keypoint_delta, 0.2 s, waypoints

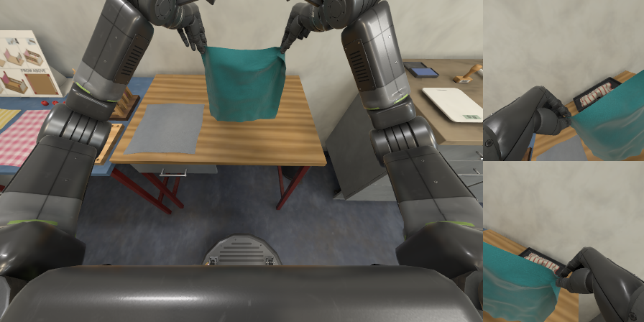R 127 219 546, -26 91 32, 0 -33 94, 0, tips 16 40 126, 16 54 126, 6 45 65, -10 41 58, -22 41 53. L -118 218 547, 14 94 32, 0 33 -94, 0, tips 15 -39 125, 22 -51 126, 4 -47 126, -12 -47 122, -27 -49 110. Base. Head 0 54. Camera 1358, 0 84 54, 100 0 0

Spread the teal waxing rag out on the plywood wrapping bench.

R506513529499501493499499502t500512497i502488496m500500500r500500500l501499500 L505512530499501497499502497t501482494i498511496m500505498r500499500l500500500 B500500500 E505500
